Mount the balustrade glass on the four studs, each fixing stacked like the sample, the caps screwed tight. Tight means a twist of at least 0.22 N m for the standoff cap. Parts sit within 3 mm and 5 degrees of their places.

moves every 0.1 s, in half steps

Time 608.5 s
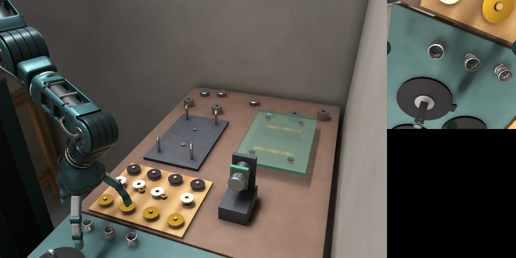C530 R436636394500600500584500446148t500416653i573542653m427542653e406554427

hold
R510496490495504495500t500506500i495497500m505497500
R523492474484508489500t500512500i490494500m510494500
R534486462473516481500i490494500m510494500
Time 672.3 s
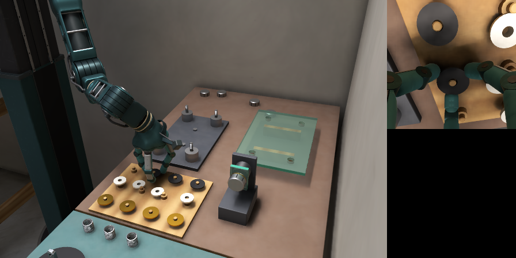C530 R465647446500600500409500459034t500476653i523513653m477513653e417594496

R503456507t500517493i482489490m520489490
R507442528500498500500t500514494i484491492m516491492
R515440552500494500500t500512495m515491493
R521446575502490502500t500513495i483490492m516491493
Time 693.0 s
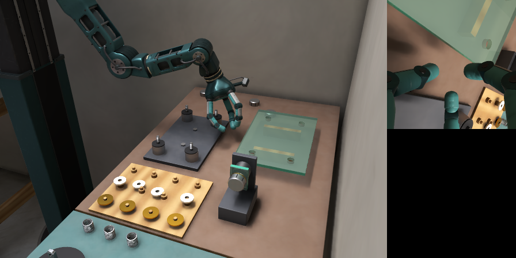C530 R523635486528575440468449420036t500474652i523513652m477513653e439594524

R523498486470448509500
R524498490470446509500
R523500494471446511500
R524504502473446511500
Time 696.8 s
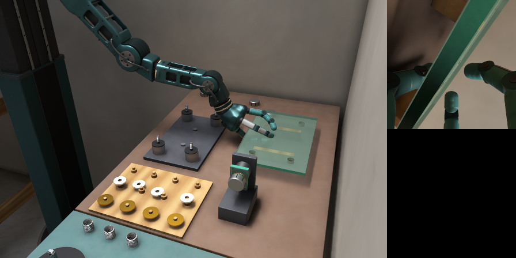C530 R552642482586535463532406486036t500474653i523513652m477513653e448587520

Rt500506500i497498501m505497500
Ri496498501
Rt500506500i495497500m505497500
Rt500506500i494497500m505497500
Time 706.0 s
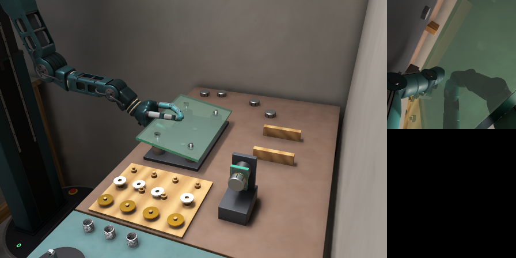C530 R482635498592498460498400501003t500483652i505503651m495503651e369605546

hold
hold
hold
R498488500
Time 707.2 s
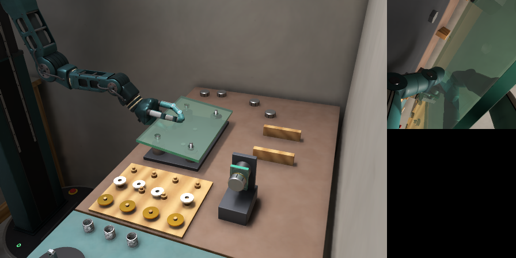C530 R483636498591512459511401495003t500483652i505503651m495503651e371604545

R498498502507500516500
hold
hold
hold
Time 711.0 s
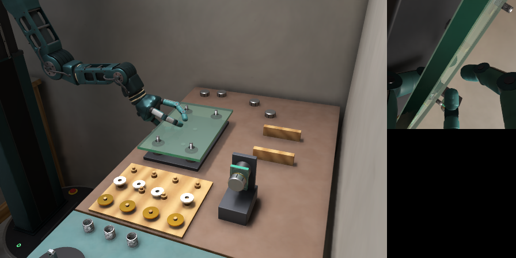C530 R483639498586535463532406486027t500477652i519511652m481511652e378601542

R496502501500500502500
R489502504497498504500
R477502512501500504500
R463502515503500505500
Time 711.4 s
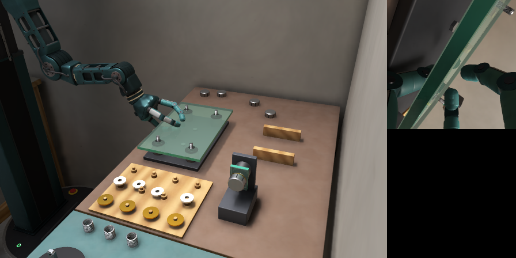C530 R480640499585537463534407486027t500478652i519511652m481511652e375602543

R451500521503500505500
R443500524503500507500
R436498529504500509500
R442486526504500509500
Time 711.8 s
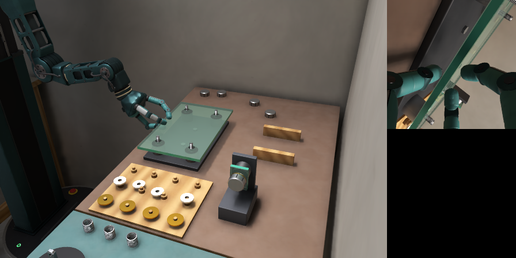C530 R467640504583543464539410483027t500478652i519511652m481511652e366605547

R456466518502500509500
R476444510502500509500
R496424501504500511500
R511420496506500511500
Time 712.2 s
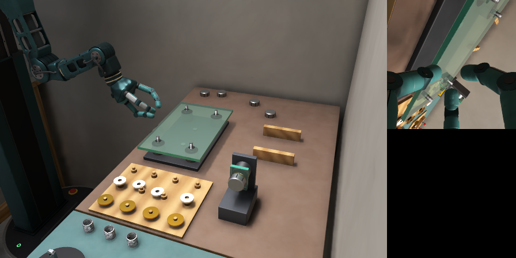C530 R461628507580550466546413481027t500478652i519511652m481511652e365605547

R520434493504500511500
R518456493503500507500
hold
hold
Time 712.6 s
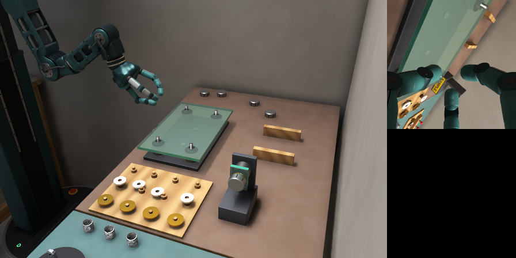C530 R464619506577555467550416479027t500478652i519511652m481511652e374603544

hold
R500498500
hold
R498514500
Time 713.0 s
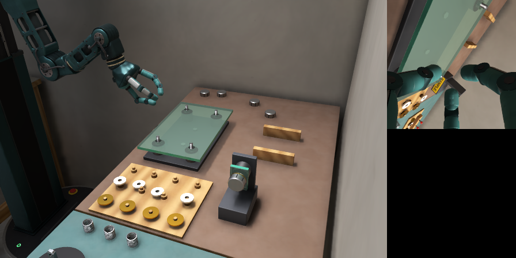C530 R464618506577554467550416479027t500478652i519511652m481511652e374603544

R493542503
R489560504498500498500
R487564506
R496564501497500493500
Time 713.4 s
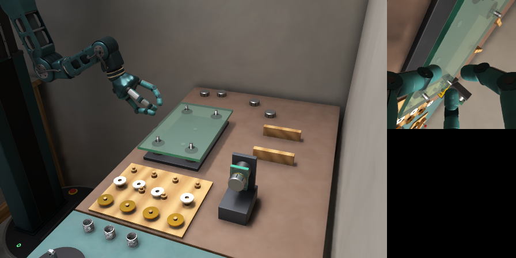C530 R462630507578553467549415479027t500478652i519511652m481511652e368605546

R516562493493500482500
R537546485492500480500
R555522478493500484500
R564504473496500489500
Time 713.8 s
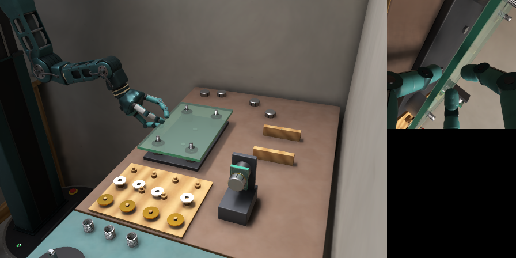C530 R469639504584541464538409484027t500477652i519511652m481511652e367605547

R560500475498500491500
R551498477497500493500
R540498483496500491500
R527498489
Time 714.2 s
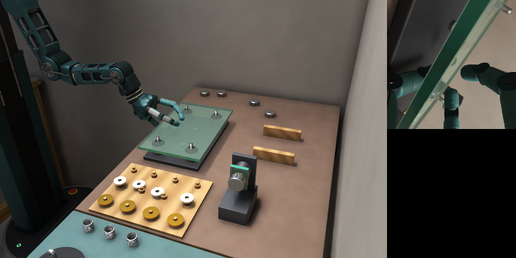C530 R481639499586535463532406486027t500477652i519511652m481511652e376602543

R511498496
R502498500500500498500
hold
Rt500501500
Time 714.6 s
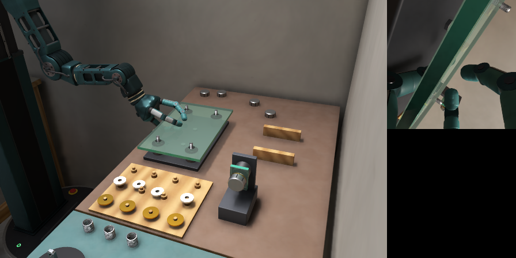C530 R482639498587533463530406487028t500477652i519511652m481511652e377602542

Rt500499500i496498500m504498500
Rt500499500
Rt500500499i496498500m504498500
Rt500501500i496497500m504497500
Rt500501500i496498500m504498500
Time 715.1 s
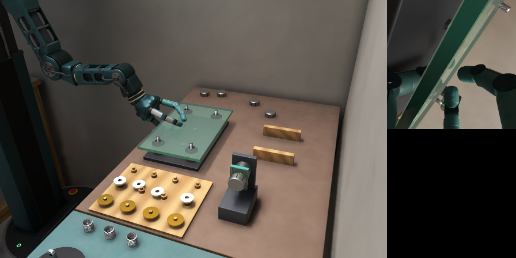C530 R482639498587533463530406487022t500476652i515508653m485509652e377602542

Rt500499500i496497500m504497500
Rt500499500i495497500m505497500
Ri495497500
Ri495497500m505497500
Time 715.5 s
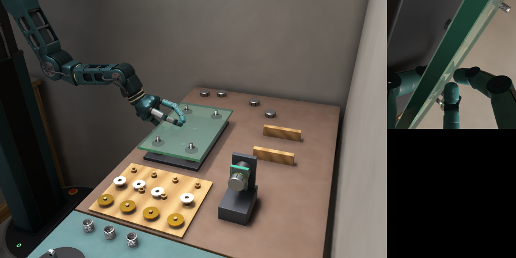C530 R482639498587533463531406487014t500476652i510506653m490506653e377602542

Ri495497500m505497500
Ri496497500m505497500
Rt500508497i490494494m509495494
Rt500502500i497498499m503498499
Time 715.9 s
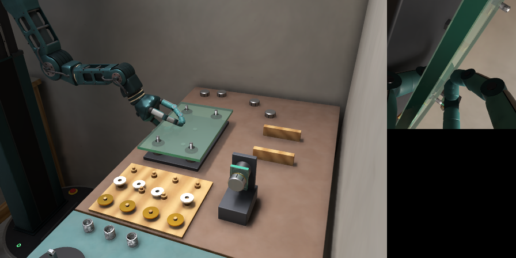C530 R482639498587533463530406487008t500477652i506504653m494504653e377602542

Ri495497497m505497497
Rt500513495i480489487m520489487
Rt500525487i468481472m532481472
Rt500530482i463478462m537478463
hold
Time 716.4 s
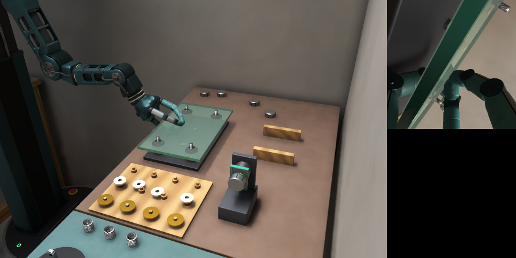C530 R482639498587533463530406487005t500479652i505503653m495503653e376602543

R500500500t500530482i463478463m537479463
R500496500
hold
hold
Rt500527484i467481468m533481468
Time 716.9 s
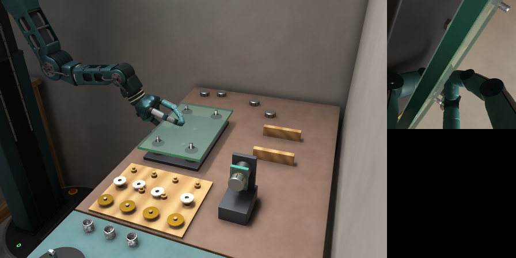C530 R482639498587533463530405487005t500479652i505503653m495503653e376602543

Rt500517492i483490485m517490485
Rt500504499i506503497m494503497
Rt500499501i514508500m486508500
R500494500
hold
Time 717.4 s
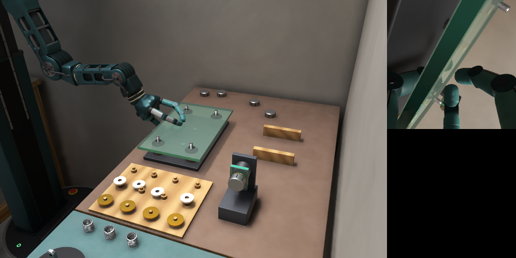C530 R482638498587533463530406487022t500476653i515508652m485508651e376602543

hold
Ri502501500
R500500500500498502500t500504498
R498500500
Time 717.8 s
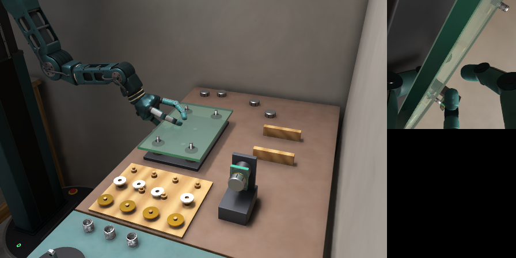C530 R482638498587534463531406487029t500475653i519511652m481511652e377602542

R498502502500500502500t500504498
R496502501502502500500t500505498
R495502503502502502500
R495502503499500504500
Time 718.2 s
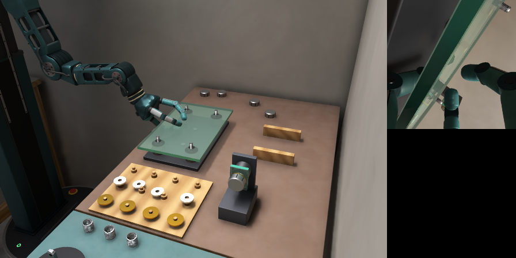C530 R482639498586535463532406486028t500477652i519511652m481511652e377602542

R491500504499498504500
R482500509502500502500
R467500514503500505500t500503499
R454500520503500505500
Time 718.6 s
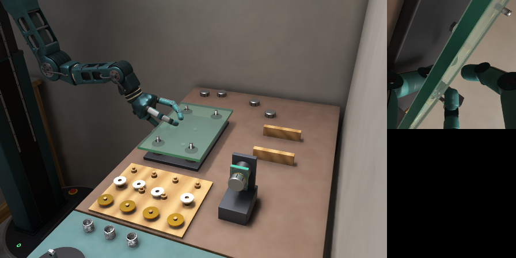C530 R478639500585538464535407485027t500478652i519511652m481511652e374603544

R441500523503500507500
R434498526504500509500
R440486525504500509500
R456466518504500509500
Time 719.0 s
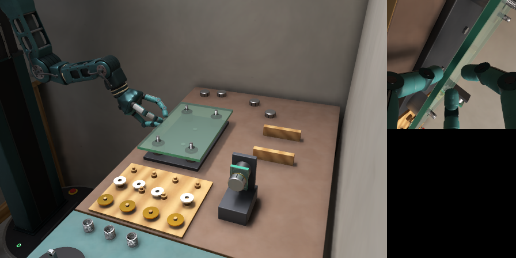C530 R465638506583544465540410483026t500480652i519511652m481511652e364606548

R476444510504500511500t500499501
R495424503504500511500t500498501
R511422498504500511500
R518434493504500509500t500498500
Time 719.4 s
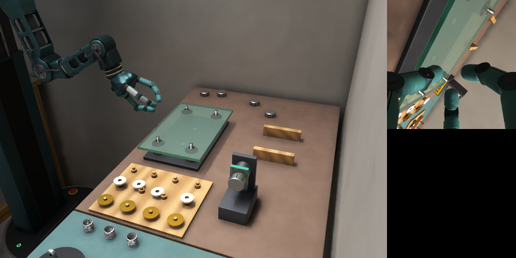C530 R462623507579551467547414480027t500479652i519511652m481511652e369604546

R516456493503500507500t500499500
R507480495
hold
hold
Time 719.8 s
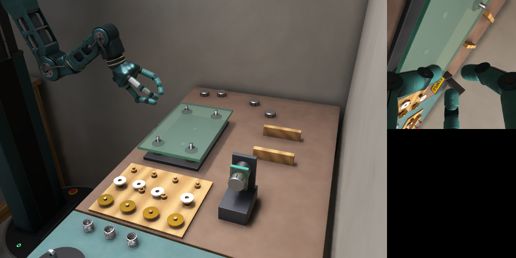C530 R464618506577554467550416479028t500478652i519511652m481511652e374603544

hold
R502500500
R504504499
R504506499
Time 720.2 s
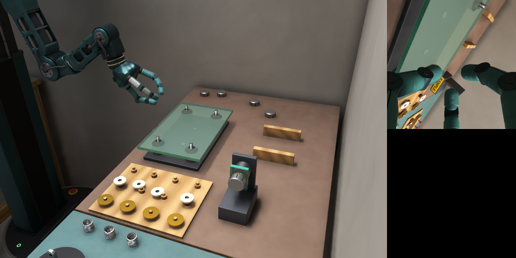C530 R464618506577554467550416479028t500478652i519511652m481511652e374603544

R502506498
hold
hold
R500504502
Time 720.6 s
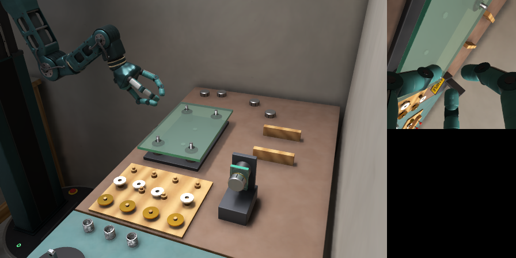C530 R464619506577554467550416479028t500478652i519511652m481511652e374603544

R495528503
R489554504
R485566503498500498500
R489566502499500496500
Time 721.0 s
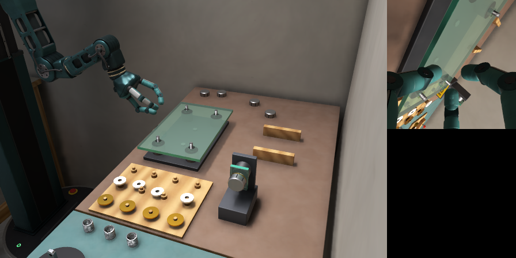C530 R463629506578553467549415479028t500478652i519511652m481511652e369604546

R505564497496500489500
R524556490492500480500
R546534480492500480500
R562514475494500487500
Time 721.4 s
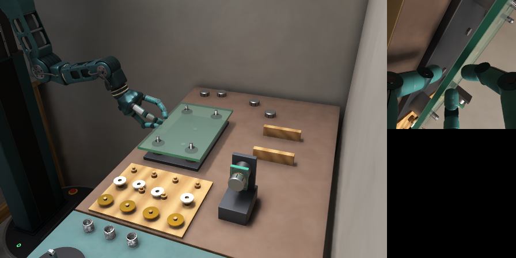C530 R468640504583542465539409483028t500478652i519511652m481511652e366605547

R564502473498500491500
R557500476497500493500
R546498480495500493500
R533498486496500491500
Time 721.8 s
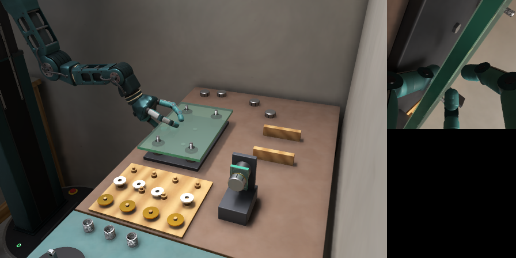C530 R481640499586536463533407486028t500478652i519511652m481511653e376602543

R518498493
hold
hold
hold
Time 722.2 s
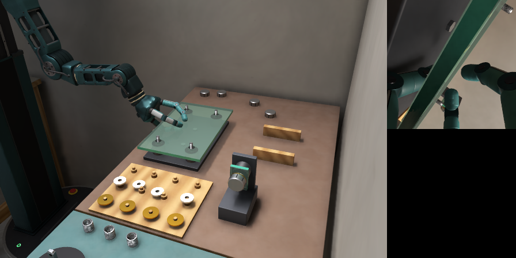C530 R483639498587534463531406487027t500478652i519511652m481511653e377601542

Rt500502500i498499500m503499500
Rt500504500i496498500m504497500
Rt500504500
Rt500504500i496498500m505497500
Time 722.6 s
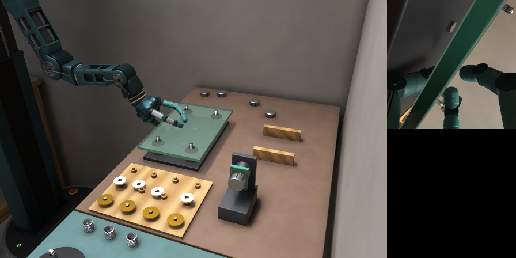C530 R483640498587534463531406487021t500481652i517510652m484509653e377601542

Rt500504500i496498500m505497500
Rt500499500i496498500
Ri495497500m506497499
Ri495497500m507496499
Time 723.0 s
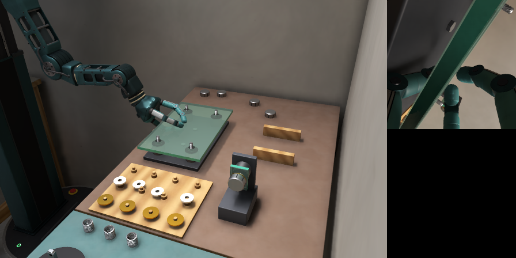C530 R483640498587533463531406487017t500481653i513508653m487508654e377601542

Ri495497500
Ri494497499m507496499
Ri494496499m507496499
Ri493496499
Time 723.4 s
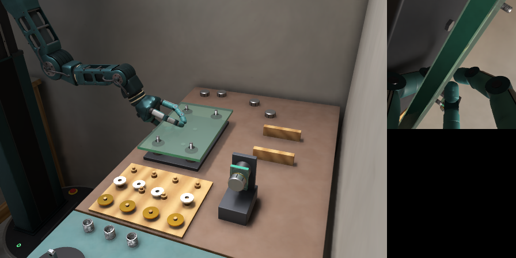C530 R483639498587533463530406487012t500479653i510506654m490506655e377601542

Rt500513495i484491490m517490489
Rt500524487i472484476m529483475
Rt500533479i464479463m537479462
R498506500i467481466m534480465
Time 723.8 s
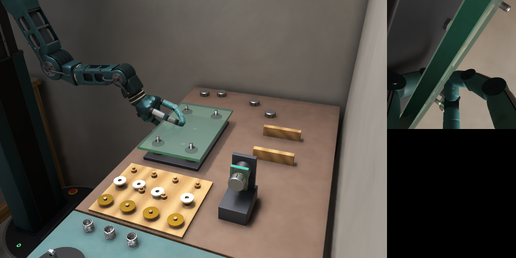C530 R483639498587532463530405488005t500480653i505503651m495503652e377601542

R498504500t500533479i467481467m534480466
R498502500
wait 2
Rt500531482i470483472m531482471
Rt500519490i486492487m515491486
Rt500504498i506504499m494503498
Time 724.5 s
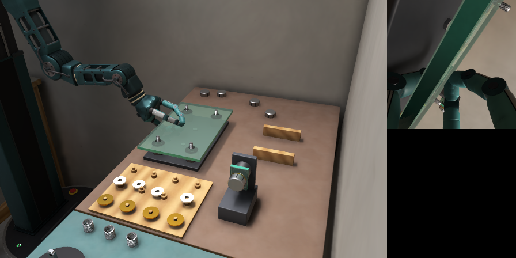C530 R483639498587532463530405488005t500480653i505503651m495503652e377601542

Rt500498500i514508502m486508501
Ri514508503m486508502
Ri513507503m487508503
Rt500499500i505503501m495503501
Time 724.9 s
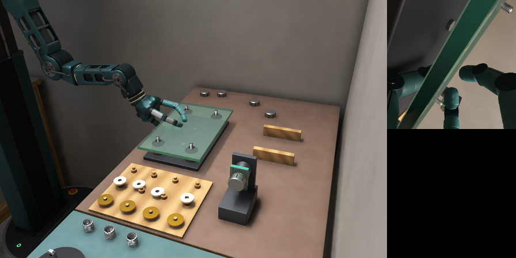C530 R483639498587534463531406487027t500478653i518511653m481511652e377601542

Ri501501500
R502500500m501499500
hold
R500502500500500502500
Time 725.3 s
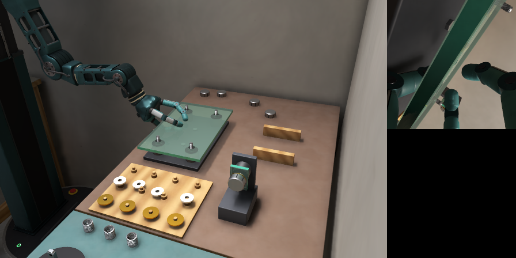C530 R483639498587534463531406487029t500478653i520512653m480511653e377601542

R500502502502500502500
R500502502504500503500
R500502500500500502500
R491502502500500502500
